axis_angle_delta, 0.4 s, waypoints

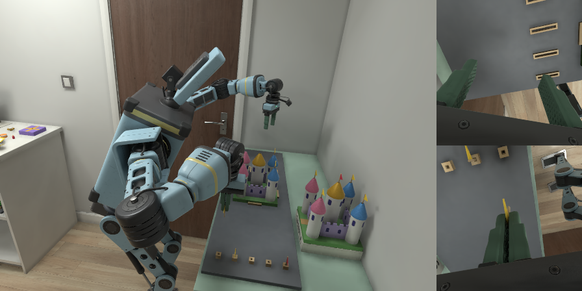R 320 -339 1039, 1 7 -100, -98 17 1, 2. L 577 285 1117, 0 0 -100, -58 -82 0, 74. Base. Camera 258 -1063 1570, 4 92 -40, 100 -2 5

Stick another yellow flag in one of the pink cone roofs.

right position: 3.9 14.2 4.4; rotation: -0.95 0.18 0.27 1.2; gripper: 0.0
left position: 0.0 0.0 -0.2; rotation: -0.12 0.99 -0.07 0.1
base: 0.0 0.0 0.0
